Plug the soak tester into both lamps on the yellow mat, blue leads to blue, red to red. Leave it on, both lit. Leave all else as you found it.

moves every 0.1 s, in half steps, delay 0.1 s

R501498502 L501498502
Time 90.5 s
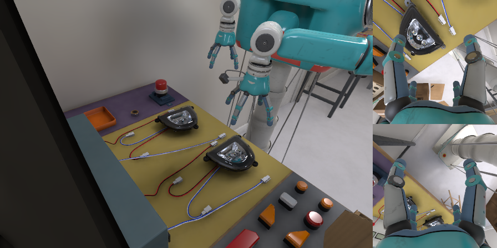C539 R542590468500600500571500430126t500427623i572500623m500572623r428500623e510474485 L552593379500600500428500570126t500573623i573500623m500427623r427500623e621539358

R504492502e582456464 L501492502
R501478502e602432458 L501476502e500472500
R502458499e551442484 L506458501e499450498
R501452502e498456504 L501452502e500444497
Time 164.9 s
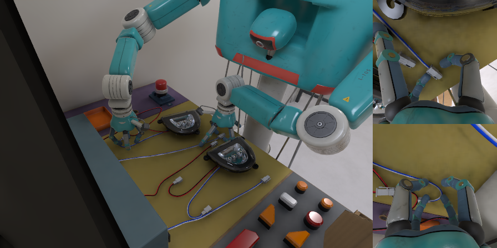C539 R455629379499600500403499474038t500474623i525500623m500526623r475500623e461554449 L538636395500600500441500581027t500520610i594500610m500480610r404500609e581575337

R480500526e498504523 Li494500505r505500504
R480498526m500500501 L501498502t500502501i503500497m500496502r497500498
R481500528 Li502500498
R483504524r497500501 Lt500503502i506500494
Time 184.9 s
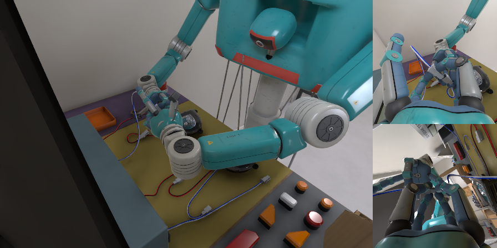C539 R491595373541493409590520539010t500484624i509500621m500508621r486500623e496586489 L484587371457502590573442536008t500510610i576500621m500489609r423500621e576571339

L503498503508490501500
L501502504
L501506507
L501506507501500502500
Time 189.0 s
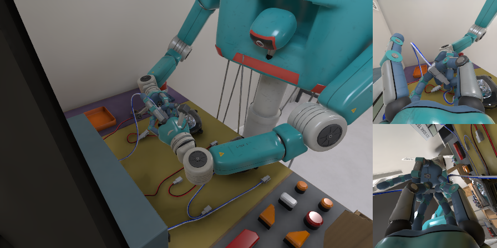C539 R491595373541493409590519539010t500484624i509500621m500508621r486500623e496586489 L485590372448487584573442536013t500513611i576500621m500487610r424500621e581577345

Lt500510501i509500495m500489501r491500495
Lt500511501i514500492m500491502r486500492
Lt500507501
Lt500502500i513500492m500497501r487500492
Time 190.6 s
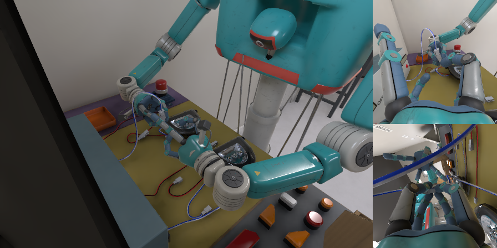C539 R487599374571506430556555562010t500484624i509500621m500508621r486500623e480579474 L499592354440502580557431545033t500523611i592500612m500477611r408500613e599584334

R480512504493466542500 L510502502493488472500i505500495
R483512504494468543500 L511504504492488471500
R483512504494468543500 L512504506492488471500
R481514505496468542500 L512502506492488471500i503500497
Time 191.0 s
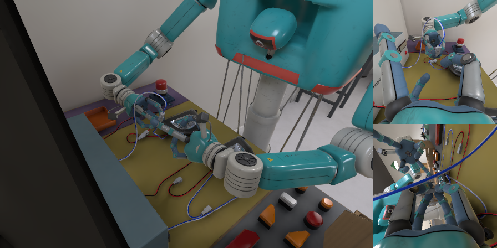C539 R483603375580528448519571567010t500484624i509500621m500508621r486500623e472572466 L500594354436521574537424554033t500523611i593500611m500477611r405500610e606584330

R481512505497468544500 L509502505492488471500i503500497
R483512504498468545500 L508502506490488472500
R484514503500468544500 L509504508490488472500
R484514505500470544500 L509504508492488471500
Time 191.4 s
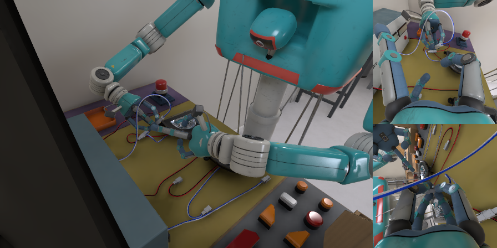C539 R479607376577553466479573565010t500484624i509500621m500508621r486500623e467565459 L502596355436540566515423562033t500523611i593500612m500477611r404500609e609582325

R485514504500470544500 L509504508492488471500
R484516503501470546500 L509502508490488472500
R486516501501470546500 L509504508491490474500
R486516501501470546500 L509504508491490474500e483492495
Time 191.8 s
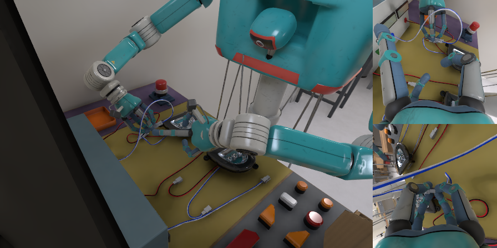C539 R475612377561577482442559557010t500484624i509500621m500508621r486500623e463560456 L504598356440557556493426567033t500523611i593500612m500477611r404500609e607579322

R487518503503468544500 L508504509491488474500
R487520503503468544500e497490484 L508502509491488474500
R488522502500470544500 L508504506493488472500
R490524500500468544500 L508504506493486472500
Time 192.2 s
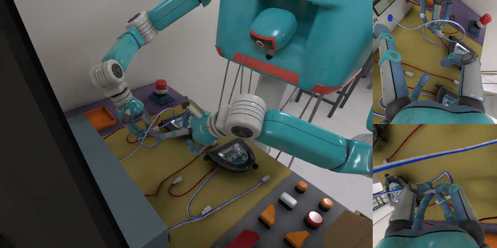C539 R471617378535594494415534540010t500484624i509500621m500508621r486500623e462557453 L506600357449572548473434570033t500523611i593500612m500477611r404500609e602577321

R490526500501470543500 L506504508494486474500
R492526499503474539500 L506502508495488475500
R494526499502478532500 L507504505497490477500
R496526501501486520500 L507502502496492480500
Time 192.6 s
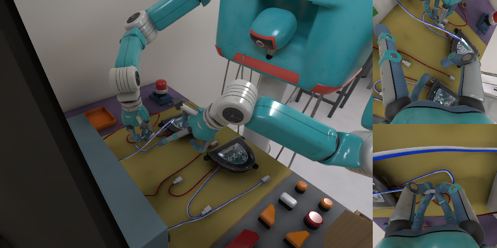C539 R468624378506600500402506521010t500484624i509500621m500508621r486500623e462556449 L507601358460582540454444569033t500523611i593500612m500477611r404500609e597574321

R497528503499494508500 L506502501498492481500
R497524503 L504500502497494487500
R500516503 L504498502498496491500
L503498500
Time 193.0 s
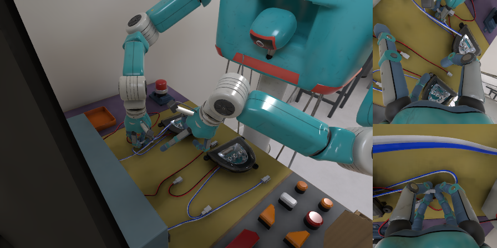C539 R467630378499600499401499517010t500484624i509500621m500508621r486500623e463558449 L509602358468587537444451567033t500523611i593500612m500477611r404500609e593573321

R503500500
hold
hold
Rm500490494r515500492 L507498499499500498500
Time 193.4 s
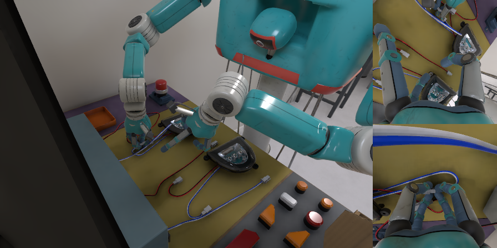C539 R467630378500600499401500517010t500484624i509500621m500508621r486500623e464558449 L509602358469588536443452567033t500523611i593500612m500477611r404500609e593572321

Rt500507495i496500497m500496497r509500495 L516502497496502495500t500497499i503500497m500504498r501500500
Rt500498498i508500501m500508501r497500499 L536508491491508495500t500499500i504500497m500501500r499500499
R501498502t500491499i515500502m500517502r489500500 L557514485486514496500t500497498i503500497m500504498r500500499
Rt500490500i517500503m500518503r488500501 L580520481479520496500t500501500i504500497m500499501r498500498e551506477
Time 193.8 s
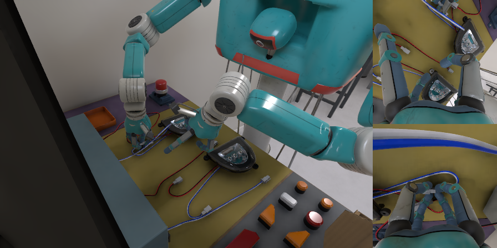C539 R467630378500600499401500517015t500483623i512500621m500511621r484500622e464558449 L514604357473590533445457571029t500522611i593500611m500479610r406500611e597572318

R501492502t500491501m500515502r488500501 L596522481471528496500t500498499i502500498m500503499e560504472
R502472499t500496501i506500501m500506501r495500501 L600522480465532492500t500500501i503500497m500499501r498500498e552494468
R502448493t500499500i501500500r499500500 L594522480465528485500t500500501e537486473
R512424477500504500500t500501500 L576518482470520478500
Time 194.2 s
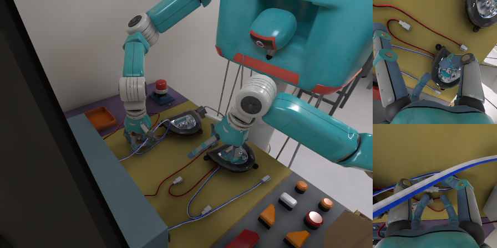C539 R467627378500600499401500517040t500473624i526500623m500526623r473500624e462556449 L534609352482597517460477589027t500521610i595500609m500480610r407500612e609572312

R524412457500508500500 L555514486474514477500r498500498
R539426434499516498500 L538510490482508481500
R552450419497524497500 L523508494489504486500r498500498e488488492
R563472413498524494500 L513504497494502492500r498500498e491488492
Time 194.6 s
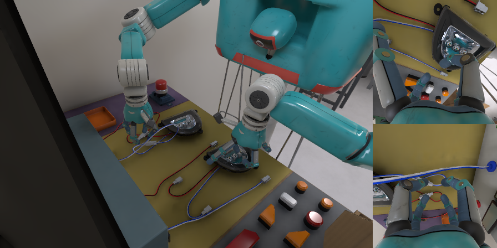C539 R473611367500600499403500525039t500474623i526500623m500526624r474500623e464552437 L546613348498600501466498594029t500521611i596500608m500479611r408500613e607569310

R563486413497518493500 L504500499r498500498
R556492423500514497500
R545494441503512503500
R530496460502508506500 Lr496500497
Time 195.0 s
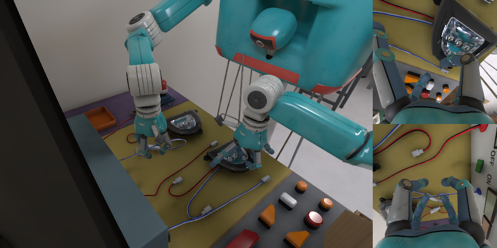C539 R486608349503600499408504538039t500474623i526500623m500526624r474500623e474550420 L547613348500600499467501594029t500521611i596500608m500479611r410500614e607568310

R518496478502504506500
R508496491503502503500
Lr497500497
Lr497500497
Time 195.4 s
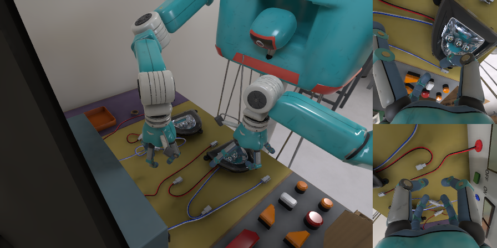C539 R489608345500600500409500541039t500474623i526500623m500526624r474500623e477549416 L547613348500600499467501594029t500521611i596500608m500479611r407500611e607568310

Lr497500497
hold
hold
B500500504
B500500515
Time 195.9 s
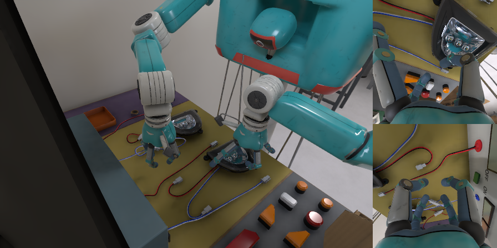C539 R489608344500600500409500541039t500474623i526500623m500526624r474500623e477549416 L547613348500600499467501594029t500521611i596500608m500479611r407500611e607568310

B500500533
R504496499 B500501548
L504498499 B500502559
B500504565
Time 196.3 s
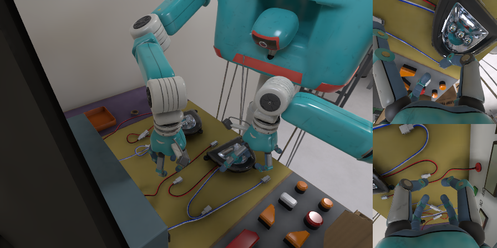C539 R499608334500600500404500529039t500474623i526500623m500526624r474500623e477549403 L556613345500600499455501589029t500521611i596500608m500479611r407500611e620568314

B500506568
R501498502 B500508565
B500510556
B501513545
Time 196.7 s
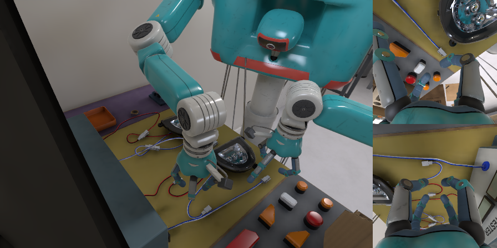C539 R515608321500600500401500510039t500474623i526500623m500526624r474500623e481549385 L569613342500600499439501579029t500521611i596500608m500479611r407500611e638568325

B501514532
Re503508503 B501516515
R495498504 L497496503
R499496506
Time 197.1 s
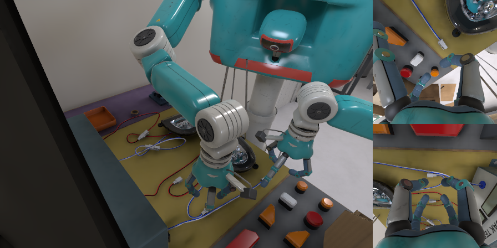C539 R520608318500600501400500505039t500474623i526500623m500526624r474500623e483550380 L573613342500600500434501576029t500521611i596500608m500479611r407500611e643568329

hold
R503496500 L503498500
hold
hold
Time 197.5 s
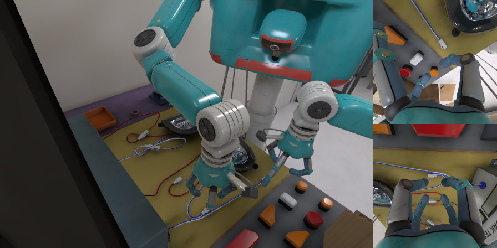C539 R521608318500600500400500504039t500474623i526500623m500526624r474500623e483550380 L573613342500600499434501575029t500521611i596500608m500479611r407500611e643568329

R513506523t500503500i497500500m500497500r503500500 L500518503500502500500 B500500500
R527518543500498500500t500512500i489500500m500488500r511500500 L498544504500506500500
R536532553497496500500t500504499i496500499m500495499r505500499 L498564507500508500500
R528548547t500507497i490500496m500489496r511500496 L494574505501510502500
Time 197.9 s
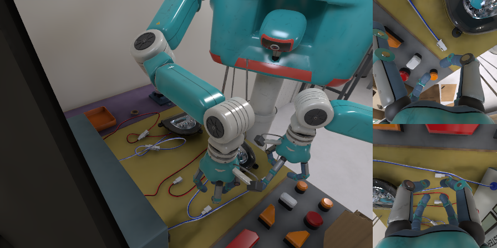C539 R526612325500600500400500503025t500482623i520500623m500520624r480500623e482554383 L573622343501600500437501578029t500521611i596500608m500479611r407500611e644570331

R516566529t500505500i495500500m500494500r506500500 L488562507501508502500
R506572513t500503501i497500501m500497501r503500501 L486540514500506500500
R501558507t500502501m500498501r502500501 L485520520
R501538504t500502499i498500499m500497499r503500499 L484508521
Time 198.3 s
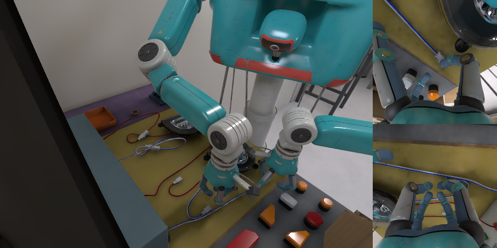C539 R528627329500600500400500503017t500485623i516500623m500515623r485500623e484561386 L570632345500600500440500580028t500521611i596500608m500479611r407500611e641573334

R500524500t500506497i492500496m500491496r509500496 L487508519
R500516500t500501499i498500499m500498499r502500499 L491514515
R500506503t500503499i495500498m500495498r505500498 L496516508
R501498502500498500500t500505498i492500496m500492496r507500496 L498512504t500501500
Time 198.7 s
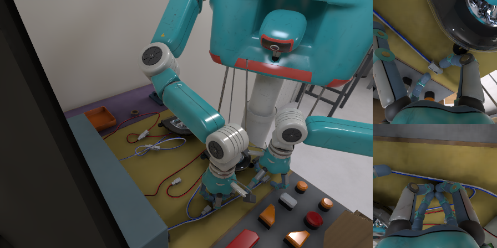C539 R527631329500600500400500503008t500488621i511500621m500510621r490500621e486562386 L568635347500600500441500581028t500520611i596500608m500479611r407500611e639575335

Rt500506497i491500495m500491495r508500495 L500506503
Rt500496502i505500503m500506503r494500503 Lr495500496
R501498502i506500504 Lt500502501
R501498502
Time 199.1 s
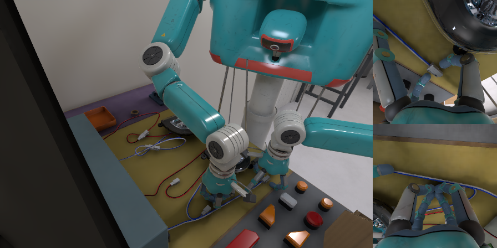C539 R527631329500600500400500502009t500488622i511500622m500511622r489500622e486562386 L568636348500600500441500581028t500520610i596500608m500479610r404500609e639575335

Lm500499501r499500499
R501502502t500498501i502500501
R500504500m500503501 Lm500499502r501500501
Rt500498501i502500501r498500501 Lt500502502
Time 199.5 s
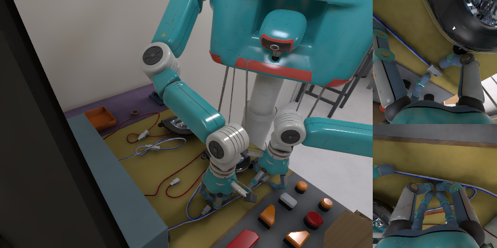C539 R528631329500600500400500502012t500487622i512500622m500512622r487500622e486562386 L568636348500600500441500581028t500521610i596500608m500479610r403500608e639575335

Lt500503502
Ri503500501m500503501
Rt500498502i503500502m500504502
Rt500493502i508500502m500509502r493500502
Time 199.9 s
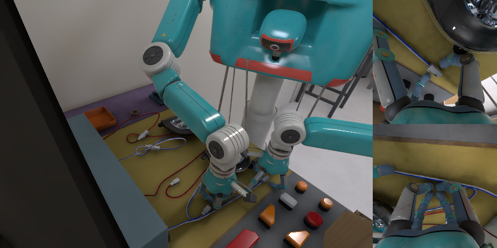C539 R528631329500600500400500502012t500487622i512500622m500513622r487500622e486562386 L568636348500600500441500581029t500521611i596500608m500479611r404500608e639575335

Rt500482502i519500501m500519501r482500501 Lm500499502
R502504499t500478501i522500500m500522500r479500500
R503504497t500479500i521500500m500521500r479500500
R504502499t500484500i516500500m500515500r485500500
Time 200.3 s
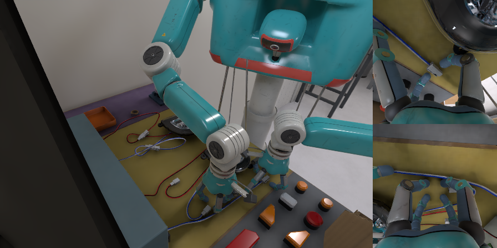C539 R528631328500600500400500502045t500471623i529500622m500530622r471500622e486562386 L568636348500600500441500581029t500521611i596500608m500479611r404500608e639575335

R504502499r490500500
R502500499t500502500i498500500m500498500r502500500 Lm500498502
R502500496t500512498i487500498m500487498r513500498
R502498496t500517497i480500496m500480496r520500496
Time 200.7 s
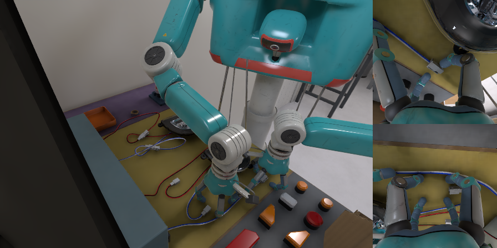C539 R529631327500600500400500502052t500467622i532500622m500533622r468500622e487561385 L568636348500600500441500581029t500521611i596500608m500479611r404500608e639575335

R503498497
R502496496t500508498i489500497m500489497r511500497
R495496494t500494503i508500504m500508504r492500504
R485496491t500493503m500510504
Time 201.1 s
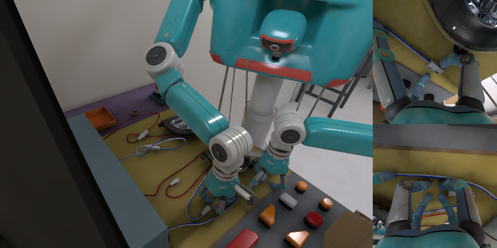C539 R529631326500600500400500502026t500479620i518500620m500518620r482500620e488561385 L568636348500600500441500581029t500521611i596500608m500479611r404500608e639575335

R476498486 Lm500497502
R472498479
R470498476501500502500i503500500r498500500 Lt500502502
R470500476i499500500r501500500
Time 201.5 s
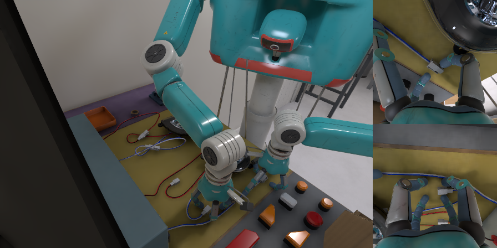C539 R523631322500600500400500502041t500473623i526500623m500527623r473500623e488559383 L568636348500600500441500581029t500521611i596500608m500479611r404500608e639575335

R474500477t500503499i494500498m500495498r507500498
R478498482t500507498i489500497m500489497r512500496
R485498491t500510497i486500495m500485495r516500494
R494498499t500499501i505500501m500503501r497500501
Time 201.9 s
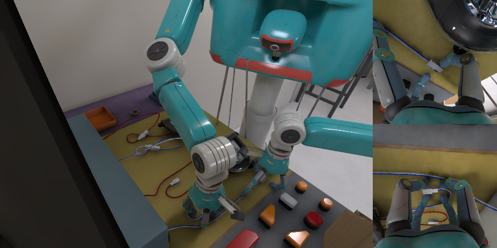C539 R519631318500600500400500502026t500479621i517500620m500518620r483500620e490557381 L568636348500600500441500581029t500521611i596500608m500479611r404500608e639575335

Ri509500503m500507503r492500503
Rr489500504
Rr495500502
Rt500498501i503500501 Lt500503501
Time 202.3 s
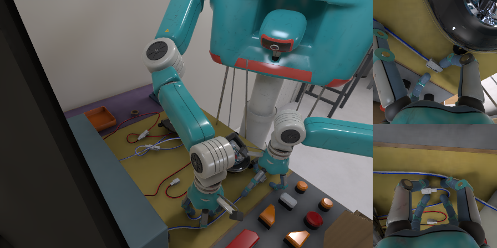C539 R518631318500600500400500502036t500475623i524500623m500524623r475500623e489557382 L568636348500600500441500581029t500521611i596500608m500479611r404500608e639575335

Rt500498501i503500501 L500502500500498500500
R497500500500492500500i503500501 L493500501500492500500e495508509
R496502498500484500500t500498501i503500501m500501500 L487498500500488500500e489510512
R496502498500488500500r499500500 L487498500500490500500
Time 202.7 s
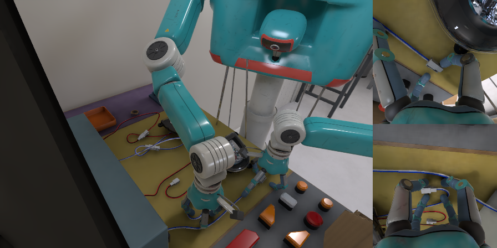C539 R518631318500600500400500497037t500475623i525500623m500525623r475500623e489557381 L567635348500600500437500578032t500523612i596500608m500478612r404500608e638576336

Rt500498500i503500501r499500500
hold
Rt500504500i497500501m500496500r504500500 Lt500495500m500504500
Rt500512500i489500500m500488500r512500500 Lt500494499m500506499
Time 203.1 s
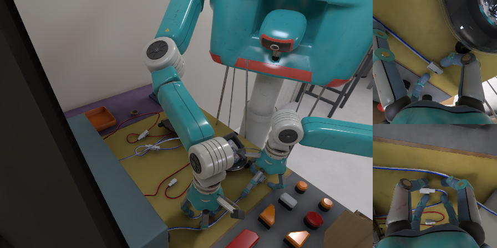C539 R518631318500600500400500495038t500474623i525500623m500525623r474500623e489557381 L566635348500600500436500576032t500522612i596500608m500477612r404500608e637576337

Rt500512500i488500500m500488500 Lt500494499
Rt500512500i487500500m500488500r512500500 Lt500496499m500506499
Rt500504498i490500496m500493497r507500497 Lt500497500m500505500
Rt500509496i483500493m500488494r514500494 Lt500497500m500505500
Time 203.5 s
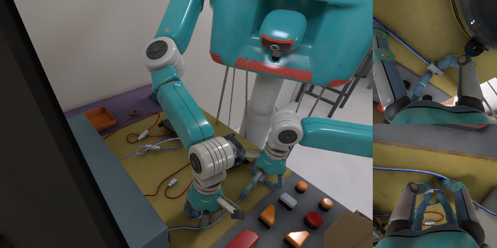C539 R518630317500600499400500495013t500487624i517500624m500513623r486500624e489557381 L566636348500600500436500576018t500516611i596500608m500484611r404500608e637576337

Rt500512494i481500490m500485491r517500491 Lt500496500m500505500
Ri486500493m500488494 Lt500496500m500505500
Lt500495500m500505500
Ri490500495 Lt500498499i499500501m500504498
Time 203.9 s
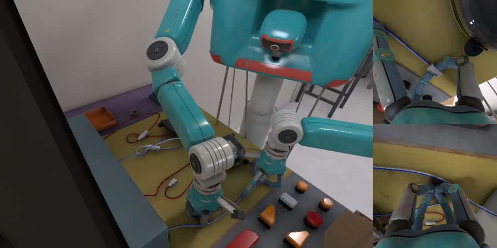C539 R518631317500600500400500495006t500488623i508500621m500507620r488500623e489557381 L566635348500600500436500576012t500513612i596500608m500488612r404500608e637576337

Lt500496496i496500503m500507495r503500502
Lt500494494i495500504m500510492r505500504
Lt500493495i495500504m500511493r505500504
Li495500504r505500504
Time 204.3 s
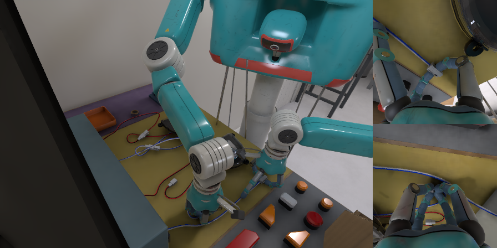C539 R518631317500600500400500495006t500488623i508500621m500507621r488500623e489557381 L566636347500600500436500576010t500512610i595500609m500489611r407500611e637576337

Lr505500504
Li495500504r505500504
hold
R500498500500500500500 Li495500504r505500504
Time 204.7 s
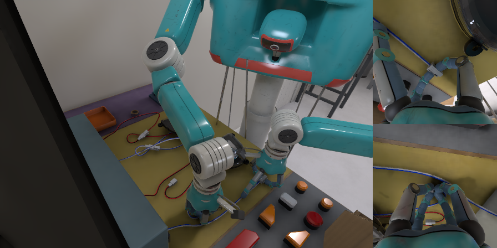C539 R518631317500600500400500495006t500488623i508500621m500507621r488500623e489557381 L566635348500600500435500576010t500512611i594500610m500489611r409500613e637576337

hold
hold
Li495500504r506500504
Ri490500494 Lt500493496m500511493
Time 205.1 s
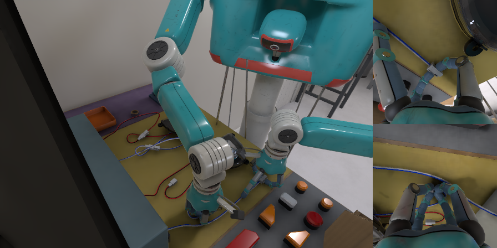C539 R518631317501600500400501495006t500488623i508500621m500507621r488500623e490557381 L566635348500600500435500576010t500512611i594500610m500489611r409500613e637576337

R500498503t500507496i494500496m500495497r510500494 Lt500490493m500516488
R498500504t500498499i504500500m500505500r500500498 Lt500489492m500517487
Rt500491500i512500502m500513502r491500500
Rt500490501i514500503m500515503r490500501 Lm500517487
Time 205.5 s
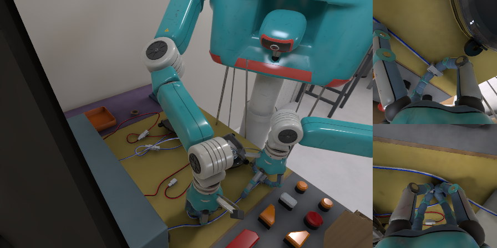C539 R518631318500600500400500495011t500486622i511500621m500510620r486500622e489557382 L566635348500600500435500576009t500512611i594500610m500489611r410500613e637576337

Rt500490501i512500502m500513503r490500501 Lt500489492i495500504
Rt500491501m500507501
Ri506500501
Rt500495501i505500501r497500501
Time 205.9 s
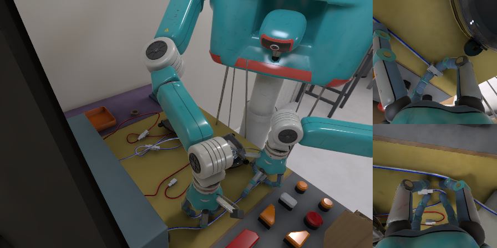C539 R518631318500600500400500495032t500476623i520500622m500521623r477500623e489557382 L566635348500600500435500576009t500512611i594500610m500489611r410500613e637576337

Rt500496501i503500501 L500496500
Rt500503499i495500498m500494498r505500498 L500488497
R503500503t500509497i488500495m500487495r513500495 L501484494i495500504r506500504
R505498506t500514494i481500491m500481491r520500491 L499482493i495500504r506500504
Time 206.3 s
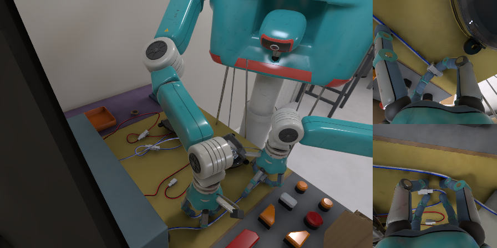C539 R518631318501600500400501495026t500478622i517500621m500517621r481500621e489557382 L566634347500600500436500576009t500512611i590500613m500489611r414500616e637575336

Ri486500493m500486493r515500493 L499486496i494500504r506500503
R503498503t500503499i497500500m500498500r504500499 Li494500504r505500503
Rt500497503i508500505m500508505r494500504 Li494500504r504500502
Rm500509505 Li494500503r504500502
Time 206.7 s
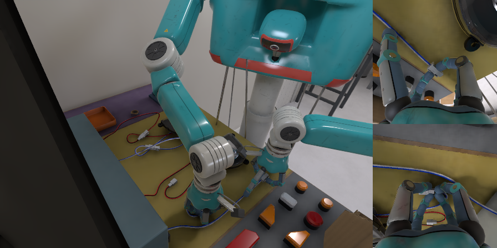C539 R518631318500600500400500495015t500482621i510500619m500510619r487500620e489557382 L566632346500600500435500576009t500512611i584500618m500489611r420500620e637575335

Li494500503
Rm500503502
Rt500499501 Li495500502r502500501
R500496503t500498501m500501501
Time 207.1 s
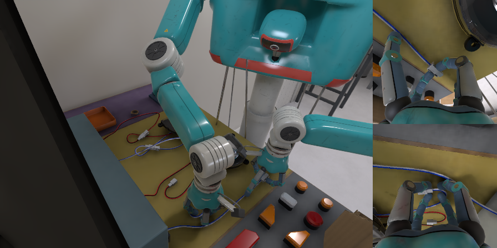C539 R518631318500600500400500495022t500482622i516500622m500517622r483500622e489557382 L566632346500600500435500576009t500512611i579500620m500489611r423500621e637575335

R500494503t500496501i505500501m500504501r496500501
R498494504t500494501i508500501m500507501r493500501
Rt500494500i509500501m500508500r492500501
R503498503m500506500
